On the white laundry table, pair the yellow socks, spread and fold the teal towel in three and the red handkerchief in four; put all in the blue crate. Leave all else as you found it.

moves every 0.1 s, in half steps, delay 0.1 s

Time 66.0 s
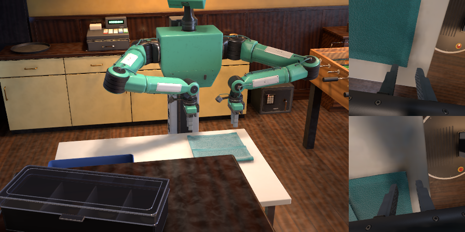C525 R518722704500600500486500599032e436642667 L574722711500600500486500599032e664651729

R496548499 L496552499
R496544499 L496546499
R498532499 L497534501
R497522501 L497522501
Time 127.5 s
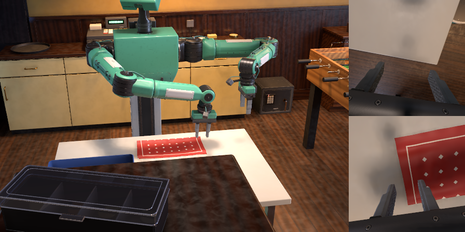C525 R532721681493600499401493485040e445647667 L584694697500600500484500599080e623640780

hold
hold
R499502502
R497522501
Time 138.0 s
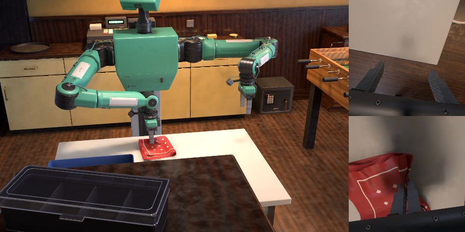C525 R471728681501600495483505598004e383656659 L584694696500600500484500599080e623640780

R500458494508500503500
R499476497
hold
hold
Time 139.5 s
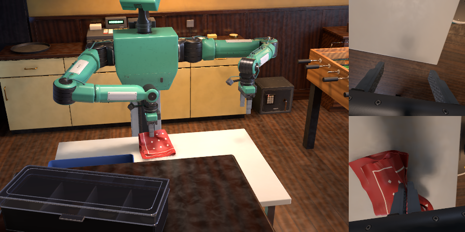C525 R471717679499600500482500598004e382651658 L584694697500600500484500599080e623640781

R501418471500484500500
R502408461500474500500
R502404450500462500500
R502406442500450500500
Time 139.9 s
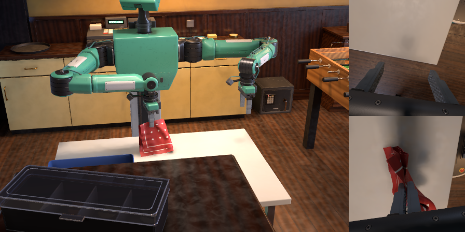C525 R472698670500600501464499593004e380639658 L584694697500600500484500599080e623640781

R502410437500444500500e499448502
R503414440498444499500
R501422446498448499500
R499436458500458500500
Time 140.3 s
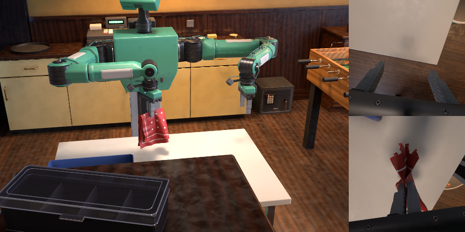C525 R473681659500600500434500575004e380631658 L584694697500600500484500599080e623640781

R500454468500470500500
R499476483498484499500
hold
hold
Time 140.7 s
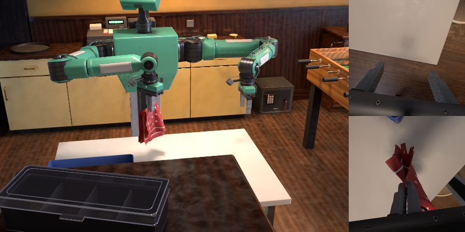C525 R473674653499600500422500562004e381627659 L584694697500600500484500599080e623640781

R497498503500500500500
hold
R497498501
hold
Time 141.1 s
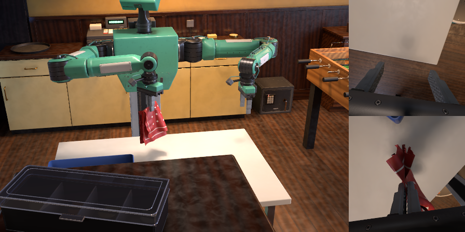C525 R473673653499600500422499562004e381627659 L584694697500600500484500599080e623640781

hold
hold
hold
hold
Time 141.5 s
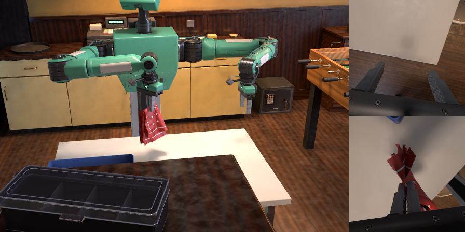C525 R473673653499600500422499562004e381627659 L584694697500600500484500599080e623640781

hold
hold
hold
hold
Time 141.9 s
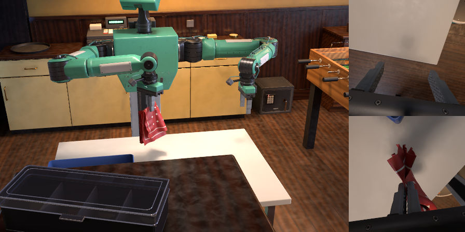C525 R473674653499600500422499562004e381627659 L584694697500600500484500599080e623640781

hold
hold
R491496489500486500500
R483492475501470498500
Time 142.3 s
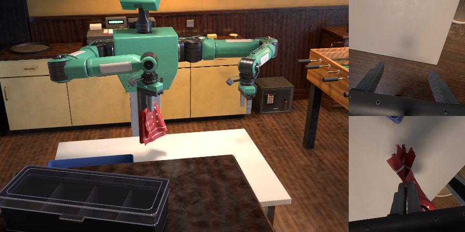C525 R473673653499600500421499561004e381627659 L584694697500600500484500599080e623640781

R474488458501454498500
R465484446500444500500
R459482432498436499500
R454484424498434499500
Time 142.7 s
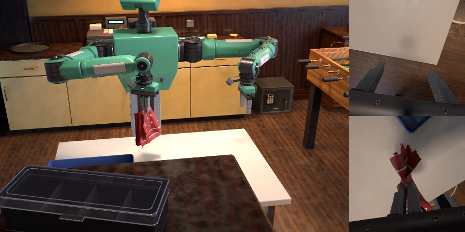C525 R467671643500600501405499531004e377628659 L584694697500600500484500599080e623640781

R449486413500438500500
R446488408500450500500
R445494406498466499500
R444500403498480499500
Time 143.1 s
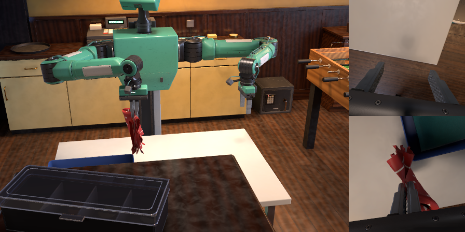C525 R457669624500600501400500490004e373629660 L584694697500600500484500599080e623640781

R444510408
R448522415e505506497
R458548436e506516496
R468572456
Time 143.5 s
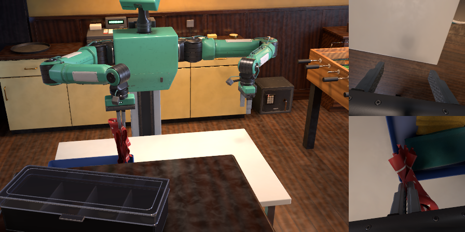C525 R446672605500600501401500485004e372631660 L584694697500600500484500599080e623640781

R478588476
R482588485
R465576491
R446562491
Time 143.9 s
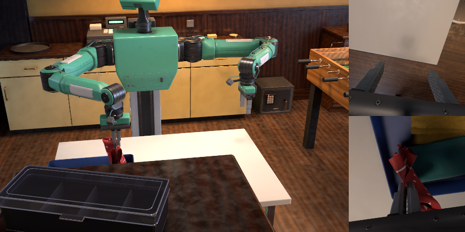C525 R441690600499600501401500485004e371638660 L584694697500600500484500599080e623640781

R432548490
R423544491
R425544492
R427548491
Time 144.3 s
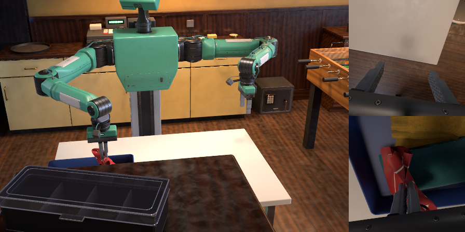C525 R427701597500600501401500485004e362644663 L584694697500600500484500599080e623640781

R432554490
R433556492
R435556493
R435554491
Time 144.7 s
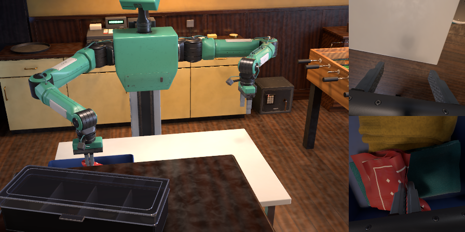C525 R413712595500600501401500485004e355649667 L584694697500600500484500599080e623640781

R439552492
R447544493
R453538495
R463528496498500499510
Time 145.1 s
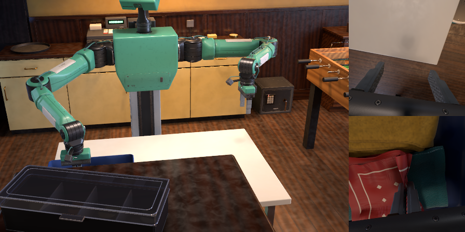C525 R401723593500600501401500485004e350653670 L584694697500600500484500599080e623640781

R477516499
R489502501
hold
R496494501500500500511
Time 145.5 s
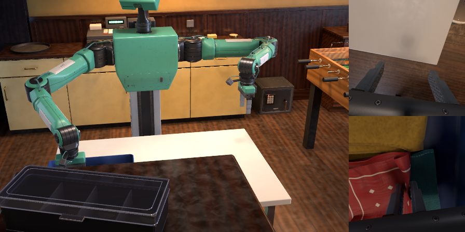C525 R397726593500600500401500485014e349655671 L584694697500600500484500599080e623640781

R482488498
R468482496
R457478496
R457472496
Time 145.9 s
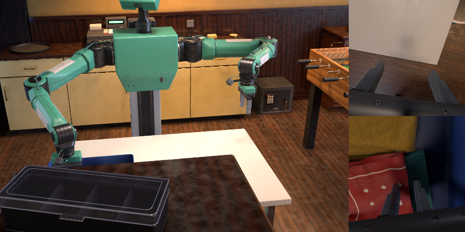C525 R392724592500600500401500485025e347654672 L584694697500600500484500599080e623640781

R467450498
R482424498500500500508
R499404508
R512400521499500502527
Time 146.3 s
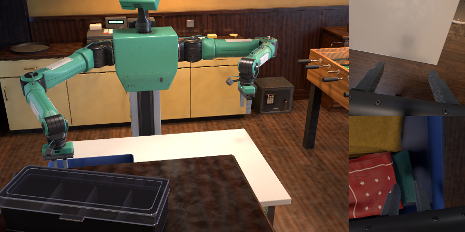C525 R387712591500600500401500485033e344650674 L584694697500600500484500599080e623640781

R532406536e491456503
R549420548500500500521
R557428557
R559432557503500499518
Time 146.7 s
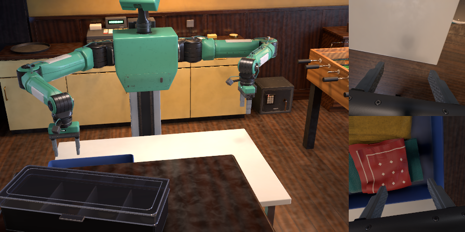C525 R396692601499600499401499485073e340640676 L584694697500600500484500599080e623640781

R559436557
R556440552500500500510
R545452542500500500500
R534464532
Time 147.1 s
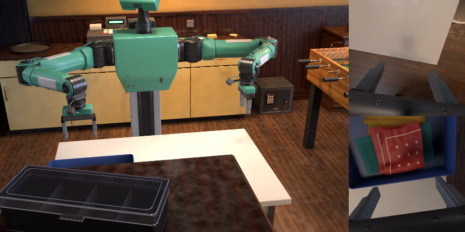C525 R408679611499600499401499485101e341635676 L584694697500600500484500599080e623640781

R517480518
hold
hold
hold
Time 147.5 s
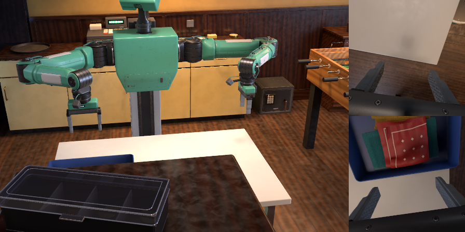C525 R410677613500600500401500485101e341634675 L584694697500600500484500599080e623640781

hold
hold
hold
hold
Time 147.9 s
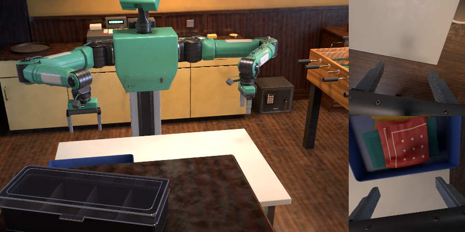C525 R410677613500600500401500485101e341634675 L584694697500600500484500599080e623640781

hold
hold
hold
